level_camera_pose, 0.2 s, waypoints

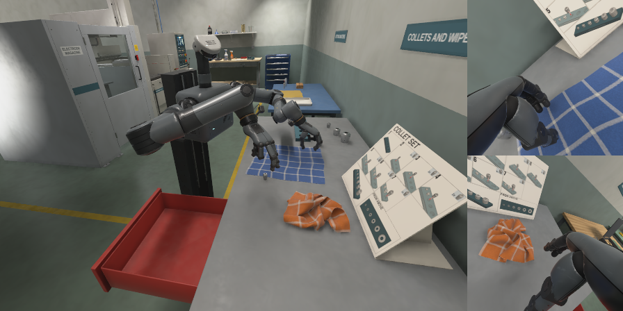R 91 391 676, 2 100 -3, 53 -3 -85, 96, tips 17 -13 122, 29 106 123, 6 107 125, -13 40 67. L 368 511 994, 1 100 0, -97 1 26, 41, tips 17 -18 123, 26 -75 125, 6 -75 125, -13 -40 67. Base. Camera 1430, -2 48 88, 100 5 0
R523598419502600497553497415096t500500500i500500500m500500500r500500500 L592628498501600500403501526041t500500500i500500500m500500500r500500500 B500500500

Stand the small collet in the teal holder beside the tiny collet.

L583628488501600499409501541041
